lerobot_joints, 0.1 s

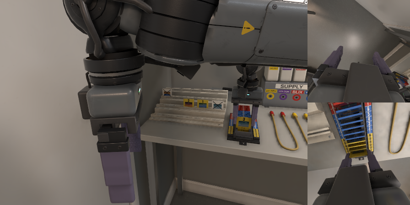R joints 49 52 -115 115 -40 -45 -111, 192 -237 66, 1 0 -100, -93 36 -1, 49. L joints 20 -5 1 85 -17 -106 17, 539 199 221, 0 0 -100, 0 -100 0, 94. Torso joints 786. Base. Camera 487 438 397, 4 -94 -34, -100 -2 -6
{"right_j1.pos": 48.6, "right_j2.pos": 52.1, "right_j3.pos": -114.9, "right_j4.pos": 115.1, "right_j5.pos": -40.1, "right_j6.pos": -45.0, "right_j7.pos": -111.4, "right_grip.pos": 53, "left_j1.pos": 20.2, "left_j2.pos": -4.5, "left_j3.pos": 1.0, "left_j4.pos": 85.4, "left_j5.pos": -16.7, "left_j6.pos": -106.2, "left_j7.pos": 16.7, "left_grip.pos": 100, "t1.pos": 785.6, "forward.pos": 0.0, "left.pos": 0.0, "turn_left.pos": 0.0}

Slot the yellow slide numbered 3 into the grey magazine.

{"right_j1.pos": 47.7, "right_j2.pos": 51.3, "right_j3.pos": -115.3, "right_j4.pos": 113.1, "right_j5.pos": -38.1, "right_j6.pos": -44.5, "right_j7.pos": -113.1, "right_grip.pos": 50, "left_j1.pos": 20.2, "left_j2.pos": -4.5, "left_j3.pos": 1.0, "left_j4.pos": 85.4, "left_j5.pos": -16.7, "left_j6.pos": -106.2, "left_j7.pos": 16.7, "left_grip.pos": 100, "t1.pos": 785.6, "forward.pos": 0.0, "left.pos": 0.0, "turn_left.pos": 0.0}
